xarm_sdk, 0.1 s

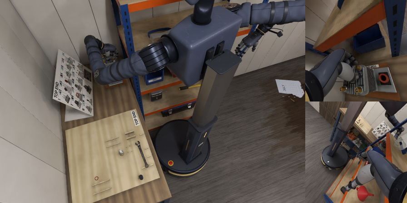R 17 -467 242, 0 0 -100, 13 99 0, 96, tips 15 -12 123, 21 106 124, 4 106 125, -13 107 122, -28 104 102. L 570 228 186, 0 0 -100, -5 100 0, 17, tips 15 -24 125, 15 -69 126, 7 -43 74, -10 -40 66, -21 -39 60. Base. Camera -420 559 1135, 47 -30 -83, -58 -81 -4
right.set_servo_cartesian([16.6, -466.6, 242.3, 179.8, -0.1, 172.4])
right.set_gripper_position(850)
right.move_thumb(15.0, -12.0, 123.1)
right.move_index(21.1, 105.7, 124.2)
right.move_middle(4.0, 106.2, 125.3)
right.move_ring(-12.5, 106.7, 121.6)
right.move_little(-28.1, 104.4, 102.2)
left.set_servo_cartesian([570.5, 228.2, 185.9, 179.8, -0.3, -177.2])
left.set_gripper_position(152)
left.move_thumb(14.9, -24.1, 124.9)
left.move_index(15.2, -69.3, 125.7)
left.move_middle(6.6, -43.4, 73.8)
left.move_ring(-10.2, -39.8, 66.3)
left.move_little(-21.2, -39.1, 59.6)
base.move(0.0, 0.0, 0.0)

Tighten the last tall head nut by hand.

right.set_servo_cartesian([16.7, -466.7, 242.2, 179.8, -0.1, 172.4])
right.move_thumb(14.9, -11.9, 123.1)
right.move_index(21.1, 105.6, 124.3)
right.move_middle(3.9, 106.2, 125.3)
left.set_servo_cartesian([570.5, 228.1, 185.9, 179.9, -0.3, -177.2])
left.move_thumb(15.3, -24.0, 125.0)
left.move_index(15.2, -68.9, 125.8)
left.move_middle(6.6, -43.7, 73.6)
left.move_ring(-10.3, -39.8, 66.4)
left.move_little(-21.2, -38.9, 59.1)
base.move(0.3, 0.0, 0.0)
